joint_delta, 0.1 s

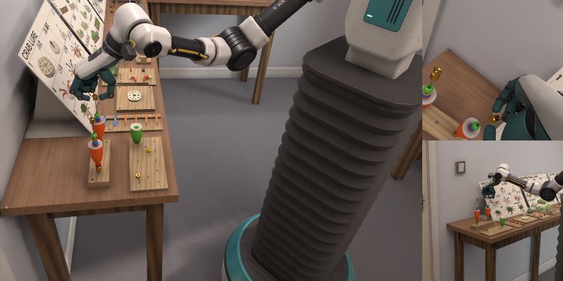R joints 30 24 80 6 -78 26, 565 -456 181, 0 0 -100, 85 -53 0, 10, tips 18 29 107, 18 64 108, 7 44 74, -10 40 66, -21 40 59. Torso joints 449. Base. Camera 949 247 691, -61 -49 -62, -68 72 10

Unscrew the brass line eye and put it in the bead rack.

R552427415288434741501t500500500i500500500m500500501r500500499l500499501 B500500500
